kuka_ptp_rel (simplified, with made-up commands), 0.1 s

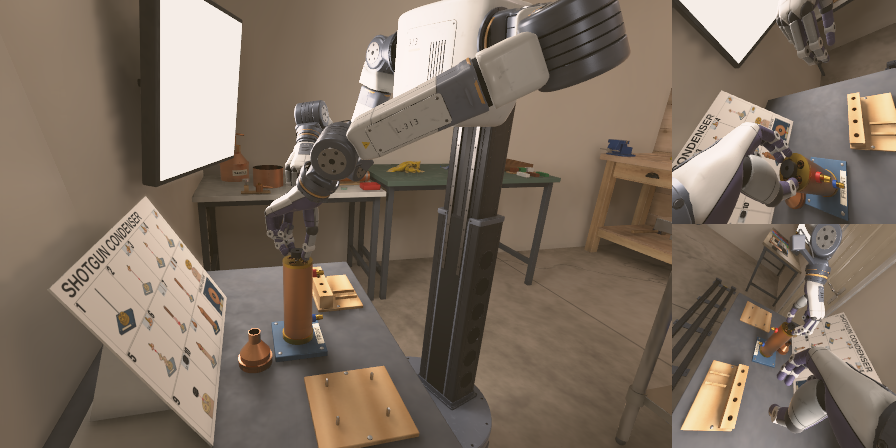R joints 5 17 -23 127 -149 87 166, 405 -71 240, 1 0 -100, 62 79 1, 35, tips 15 21 124, 24 71 125, 7 72 125, -10 40 66, -22 39 60. L joints 79 41 -111 92 101 -29 -32, 532 114 201, 0 1 -100, -32 95 1, 30, tips 15 -24 124, 24 -69 126, 6 -69 125, -10 -40 66, -21 -39 60. Torso joints 860. Base. Camera 815 694 464, -51 -80 -31, -85 53 3

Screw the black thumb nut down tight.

R: PTP_REL {A1 -0.09, A2 0.05, A3 0.04, A4 -0.02, A5 0.03, A6 -0.11, A7 -0.06}
L: PTP_REL {A1 2.47, A2 -0.67, A3 -3.90, A4 1.55, A5 -7.37, A6 3.03, A7 12.13}
